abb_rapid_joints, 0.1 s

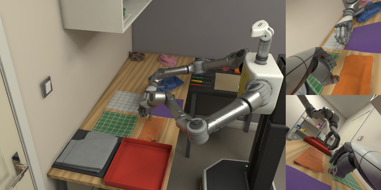R joints 47 39 -42 80 121 -46 -65, 704 -62 75, 11 60 -79, 19 77 61, 13, tips 16 36 135, 25 65 135, 7 65 135, -12 66 132. L joints 59 47 -61 103 59 -57 24, 692 103 102, 0 -1 -100, -72 70 -1, 32, tips 15 -27 134, 25 -74 136, 6 -75 136, -11 -76 131. Torso joints 682. Base. Camera 493 1594 1195, 13 -84 -53, -99 -15 0
T_ROB_R: MoveAbsJ [47.3,39.4,-41.6,80.2,121.0,-45.7,-64.7], vmax, fine, tool0;
T_ROB_R: g_MoveTo 13.2;
T_ROB_R: Set_thumb [16.1,35.8,134.6];
T_ROB_R: Set_index [24.6,65.3,135.0];
T_ROB_R: Set_middle [6.6,65.2,135.5];
T_ROB_R: Set_ring [-11.6,66.0,131.6];
T_ROB_L: MoveAbsJ [58.8,47.4,-60.7,103.5,59.3,-56.5,24.0], vmax, fine, tool0;
T_ROB_L: g_MoveTo 31.7;
T_ROB_L: Set_thumb [14.6,-26.6,134.5];
T_ROB_L: Set_index [24.7,-74.4,135.7];
T_ROB_L: Set_middle [6.2,-74.7,135.8];
T_ROB_L: Set_ring [-11.2,-75.7,131.1];
Set_torso [682.0];
Set_base [0.0,0.0,0.0];

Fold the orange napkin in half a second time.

T_ROB_R: MoveAbsJ [48.2,34.4,-36.2,69.0,125.4,-57.2,-75.5], vmax, fine, tool0;
T_ROB_R: g_MoveTo 13.1;
T_ROB_R: Set_thumb [16.3,36.0,133.8];
T_ROB_R: Set_index [24.7,65.4,135.0];
T_ROB_R: Set_middle [6.6,66.0,135.1];
T_ROB_L: MoveAbsJ [60.0,46.0,-61.0,101.7,62.6,-55.4,19.2], vmax, fine, tool0;
T_ROB_L: g_MoveTo 32.0;
T_ROB_L: Set_thumb [14.5,-26.2,134.8];
T_ROB_L: Set_index [24.7,-74.6,135.7];
T_ROB_L: Set_middle [6.2,-74.6,135.8];
T_ROB_L: Set_ring [-11.2,-75.6,131.1];
